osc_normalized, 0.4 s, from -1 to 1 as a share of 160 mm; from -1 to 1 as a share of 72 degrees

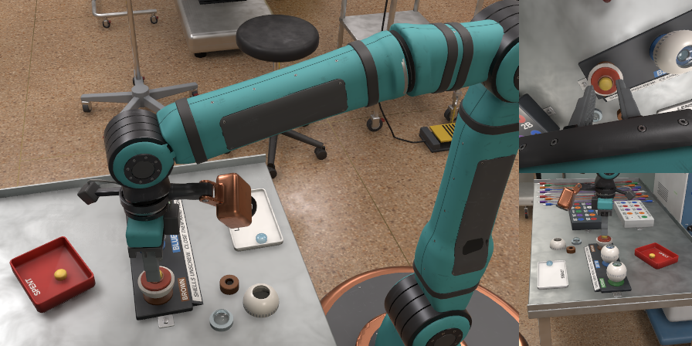R 564 -168 940, 0 0 -100, -53 -85 0, 31. Camera 807 457 1655, -45 -64 -63, -82 57 1

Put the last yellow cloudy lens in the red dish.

[0.002, 0.000, -0.083, 0.000, 0.000, 0.000, 0.43]
